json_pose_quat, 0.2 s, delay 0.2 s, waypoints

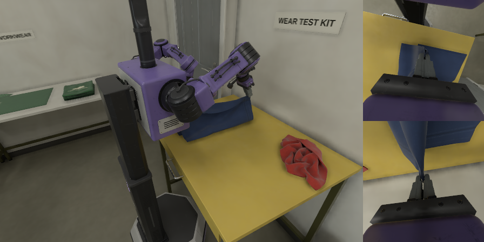R 652 -3 998, 44 -4 -90, 9 100 0, 9. L 229 90 1035, -30 3 -95, 9 100 0, 3. Base. Camera -201 -731 1502, 39 75 -53, 86 -50 -8
{"right": {"position": [0.652, -0.003, 0.998], "rotation": [0.226, 0.044, 0.973, -0.012], "gripper": 0.009}, "left": {"position": [0.229, 0.090, 1.035], "rotation": [0.155, -0.044, -0.987, -0.008], "gripper": 0.003}, "base": [0.000, 0.000, 0.000]}

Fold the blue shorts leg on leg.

{"right": {"position": [0.651, -0.031, 0.998], "rotation": [0.227, 0.039, 0.973, -0.011], "gripper": 0.006}, "left": {"position": [0.232, 0.079, 1.034], "rotation": [0.154, -0.066, -0.986, -0.012], "gripper": 0.001}, "base": [0.000, 0.000, 0.053]}
